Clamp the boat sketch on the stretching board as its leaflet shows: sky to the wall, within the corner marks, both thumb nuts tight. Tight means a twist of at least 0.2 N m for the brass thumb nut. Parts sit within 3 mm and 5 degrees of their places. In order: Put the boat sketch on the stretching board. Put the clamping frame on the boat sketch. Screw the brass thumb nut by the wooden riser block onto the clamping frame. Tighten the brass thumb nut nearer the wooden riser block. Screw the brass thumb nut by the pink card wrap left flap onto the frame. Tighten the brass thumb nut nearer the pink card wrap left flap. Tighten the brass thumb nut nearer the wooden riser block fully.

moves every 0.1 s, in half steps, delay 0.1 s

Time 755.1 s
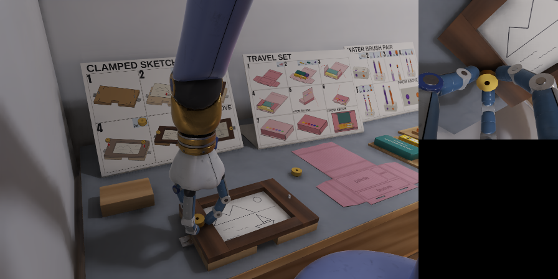C525 R495587346500600500570500429025t500478646i518509646m483510647e519467295

Rt500497500i503502500m498501499
Rm498501499
R500500500500492500500t500500499
R500500500500454500500t500501500i501501500m496502500
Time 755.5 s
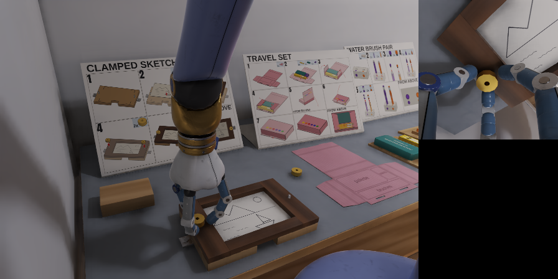C525 R495587346500600500571500429030t500476646i520511646m482511646e519467295

R500500500500410500500t500500501m497502501
R501500501501388499500t500499501i501501501
R500498500501384499500
R500498500500384500500t500499500i501501500m499500500
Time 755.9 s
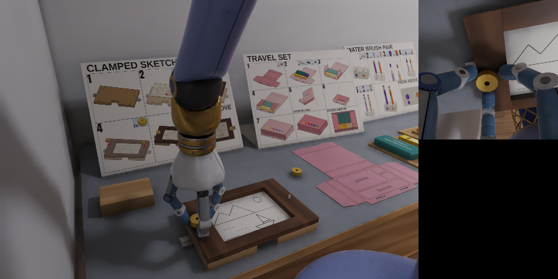C525 R495587346500600500599500484033t500476647i521512647m479512647e522465298

R500500500500384500500
R500500500500384500500
R500498500500384500500
R500498503500384500500
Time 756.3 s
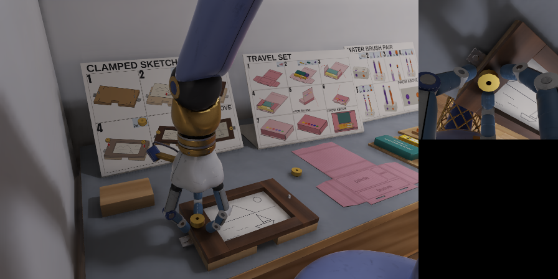C525 R495587346500600501578500563035t500475647i522513646m478512646e527463304

R500500500499384499500
R500500500499384499500
R500500500500384500500
R500498500500386500500
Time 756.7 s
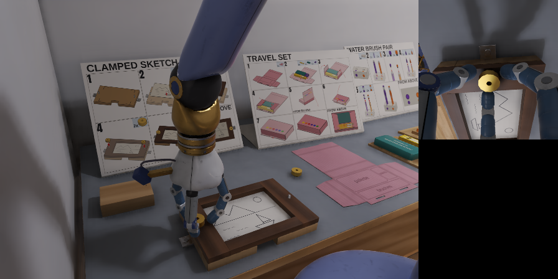C525 R495587346500600500505500600035t500475647i522513646m478512646e531462309

R500498500500386500500
R499500501500384500500
R499500501500384500500
R500500500500384500500
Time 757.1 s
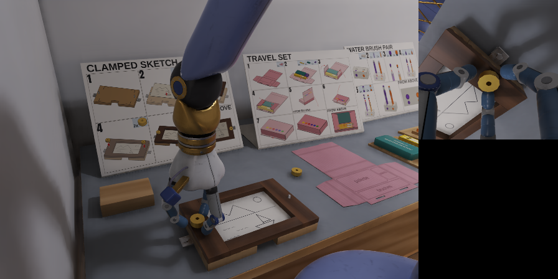C525 R494587346500600500429500571035t500475647i522513646m478512646e534462313

R500500500500384500500e510500515
R500500500500384500500
R500500500501384499500
R500500500501384499500
